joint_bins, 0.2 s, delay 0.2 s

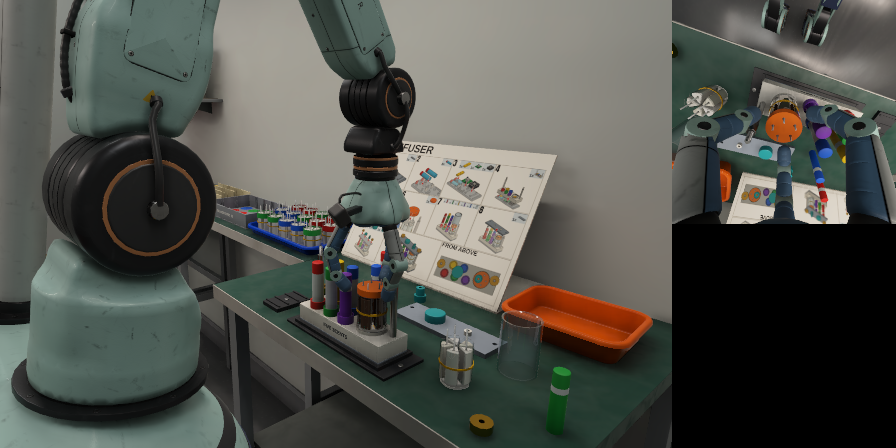R joints -1 1 138 0 32 -76, 284 5 111, 0 0 -100, 23 97 0, 59, tips 0 -38 146, 32 18 147, -32 19 147. Torso joints 232. Base. Camera -169 -441 360, 63 73 -25, 76 -65 0

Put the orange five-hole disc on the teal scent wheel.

128 128 128 128 128 128 102 128 130 128 126 127 128 130 127 128 128 128 128 128
